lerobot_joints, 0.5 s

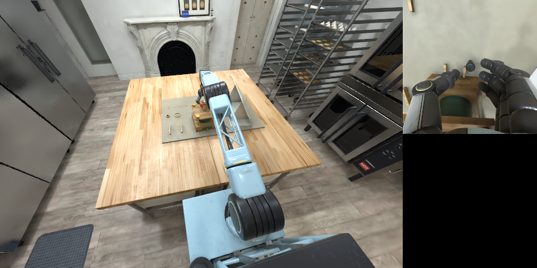R joints 0 72 -12 40 12 69 79, 990 -62 1003, 0 0 -100, 5 -100 0, 42, tips 0 -34 176, 30 31 178, 0 32 178, -30 31 178. Torso joints 645. Base. Camera 15 186 1792, 62 -14 -77, -22 -98 0
{"j1.pos": -0.1, "j2.pos": 71.5, "j3.pos": -12.1, "j4.pos": 40.0, "j5.pos": 12.3, "j6.pos": 69.1, "j7.pos": 78.9, "grip.pos": 28, "thumb_x.pos": 0.0, "thumb_y.pos": -33.9, "thumb_z.pos": 175.6, "index_x.pos": 30.3, "index_y.pos": 31.4, "index_z.pos": 177.7, "middle_x.pos": 0.0, "middle_y.pos": 31.6, "middle_z.pos": 177.7, "ring_x.pos": -30.3, "ring_y.pos": 31.3, "ring_z.pos": 177.8, "t1.pos": 645.2, "forward.pos": 0.0, "left.pos": 0.0, "turn_left.pos": 0.0}

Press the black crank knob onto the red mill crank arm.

{"j1.pos": 0.1, "j2.pos": 74.5, "j3.pos": -11.9, "j4.pos": 39.2, "j5.pos": 12.5, "j6.pos": 67.0, "j7.pos": 78.9, "grip.pos": 28, "thumb_x.pos": 0.0, "thumb_y.pos": -34.1, "thumb_z.pos": 175.5, "index_x.pos": 30.3, "index_y.pos": 31.3, "index_z.pos": 177.7, "middle_x.pos": 0.0, "middle_y.pos": 31.8, "middle_z.pos": 177.7, "ring_x.pos": -30.3, "ring_y.pos": 30.7, "ring_z.pos": 178.0, "t1.pos": 645.2, "forward.pos": -0.1, "left.pos": 0.0, "turn_left.pos": 0.0}
